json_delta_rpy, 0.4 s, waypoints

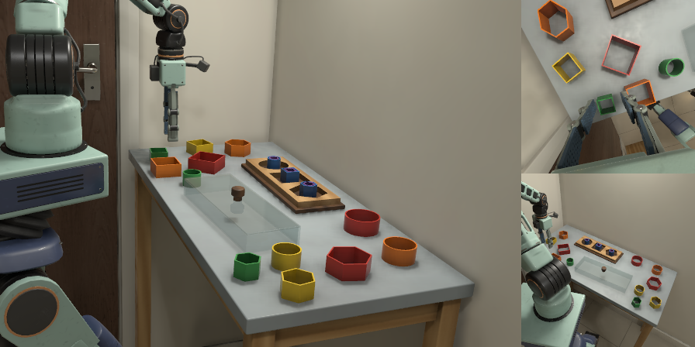R 477 243 90, 2 0 -100, -45 -89 -1, 57. Base. Camera -462 -1088 522, 65 69 -31, 74 -67 6

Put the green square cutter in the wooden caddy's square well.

{"arm": {"position": {"x": -18.8, "y": 24.3, "z": -19.4}, "rotation": {"roll": 0.2, "pitch": 0.9, "yaw": -0.8}}, "base": {"forward": -0.2, "left": -0.2, "turn_left": 0.0}}
